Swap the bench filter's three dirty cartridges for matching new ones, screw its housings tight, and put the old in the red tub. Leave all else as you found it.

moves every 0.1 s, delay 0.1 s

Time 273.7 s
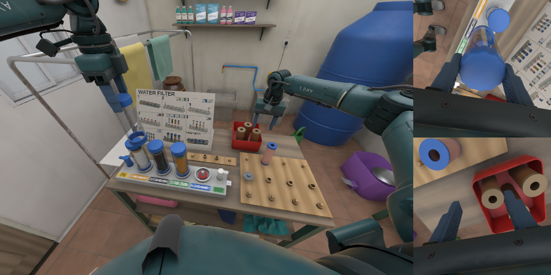C542 R564601372500600501405500530062e595542308 L437552337500600500489500599057e394512276 E487542

R516495456499500501500
R513498464
R508500477
R503500489
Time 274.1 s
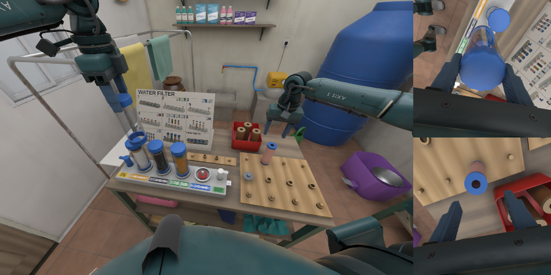C542 R569598356500600501405499530062e609541295 L437552337500600500489500599057e394512277 E487542

hold
hold
hold
R501514499
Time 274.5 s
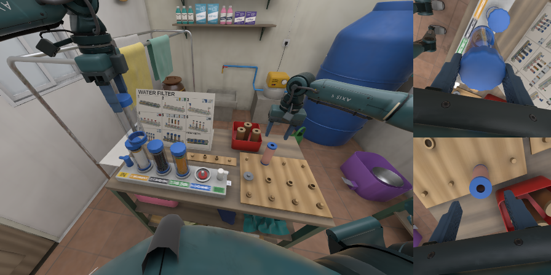C542 R570598354500600500405500530062e611541293 L437552337500600500489500599057e394512276 E487542

R501527499
R501536499
R500537499
R500532499
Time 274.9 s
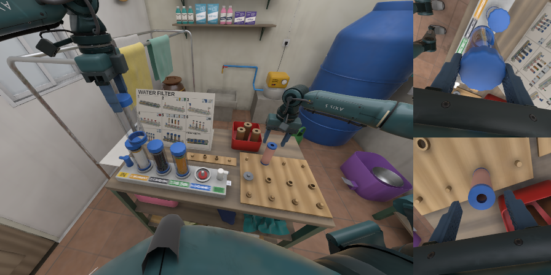C542 R570610354500600500405500530062e611544293 L437552337500600500489500599057e394512276 E487542

R500524500
R500513500
hold
hold
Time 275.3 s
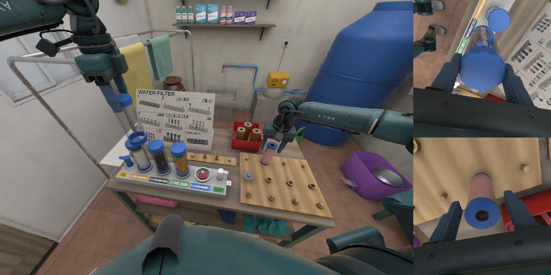C542 R570618354500600500405500530062e610547294 L437552337500600500489500599057e394512276 E487542

R500499499500500500460
R500500500500500500460
R500500500500500500460
R500500500500500500460
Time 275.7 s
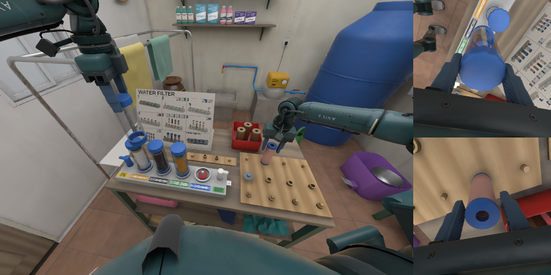C542 R570618354500600500405500530051e610547294 L437552337500600500489500599057e394512277 E487542

R500500500500500500460
R500500500500500500490
R500500500500500500490
R500500500500500500490
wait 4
R500486500e501491500
R500471500e502488498
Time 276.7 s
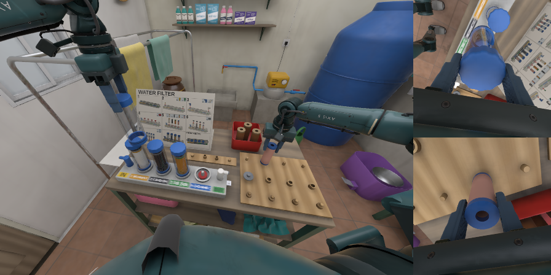C542 R570618354500600500405500530040e610547294 L437552337500600500489500599057e394512277 E487542

R496462499
R490463496
R477466493
R465470490
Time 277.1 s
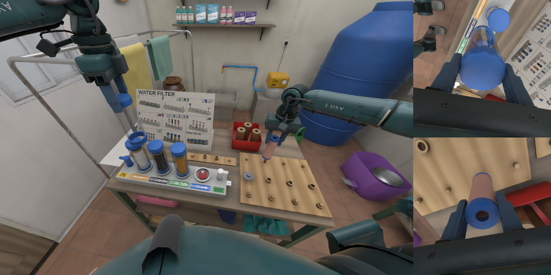C542 R568605353500600500405500530040e611542293 L437552337500600500489500599057e394512277 E487542

R457474488
R455478487499500500500
R454482487
R454483487
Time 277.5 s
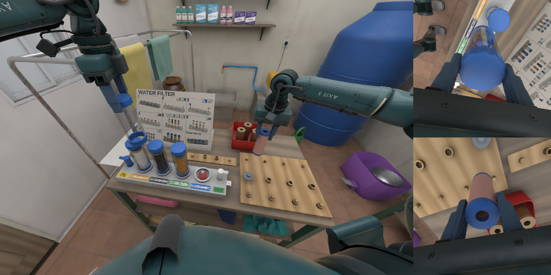C542 R551594349500600500405500530040e606539299 L437552337500600500489500599057e394512277 E487542

R453484486e475488520
R452485485
R453486486500500500500
R453486486
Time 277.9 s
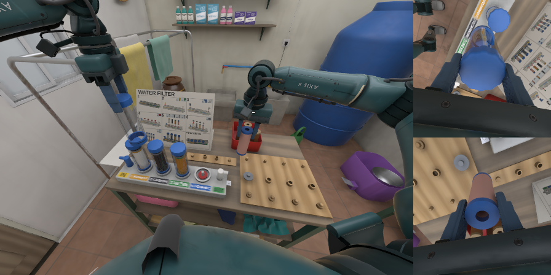C542 R534588344500600500405500530040e595535307 L437552337500600500489500599057e394512276 E487542

R452485486
R453486486
R453486487500500500500
R454486487
